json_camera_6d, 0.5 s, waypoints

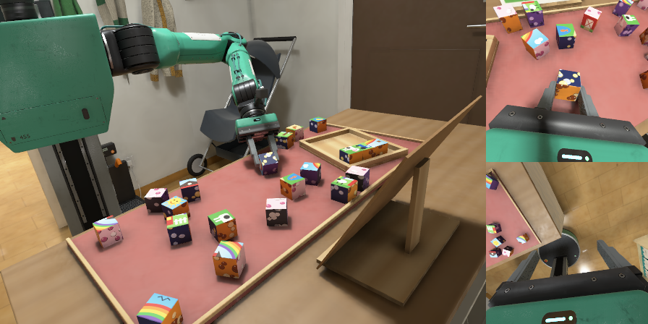R -492 -53 385, 11 91 41, -88 28 -38, 110. L 60 -6 847, 23 89 -38, -97 19 -14, 40. Base. Camera 385, -11 -91 -41
{"right": {"position": [-0.492, -0.053, 0.385], "rotation": [0.459, 0.318, -0.829, -0.882, 0.276, -0.382], "gripper": 0.110}, "left": {"position": [0.060, -0.006, 0.847], "rotation": [0.056, -0.407, -0.912, -0.971, 0.192, -0.145], "gripper": 0.040}, "base": [0.000, 0.000, 0.000]}

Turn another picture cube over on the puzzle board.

{"right": {"position": [-0.492, -0.053, 0.385], "rotation": [0.459, 0.318, -0.830, -0.882, 0.276, -0.382], "gripper": 0.110}, "left": {"position": [0.061, -0.003, 0.854], "rotation": [0.086, -0.282, -0.955, -0.971, 0.191, -0.144], "gripper": 0.052}, "base": [0.000, 0.000, 0.000]}
